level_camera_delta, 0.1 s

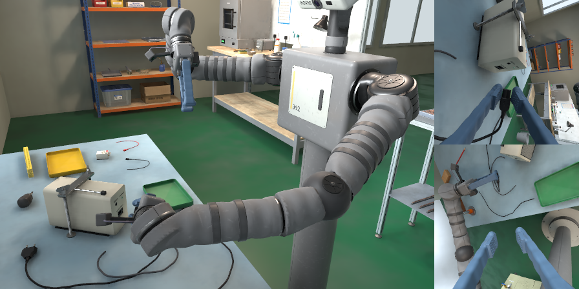R -78 264 946, 14 83 -54, -20 55 81, 36. L -192 483 737, -36 40 84, 24 -84 50, 18. Camera 591, 0 38 93, 100 -1 0

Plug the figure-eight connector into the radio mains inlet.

R460529451476510492500 L500490488518482492482
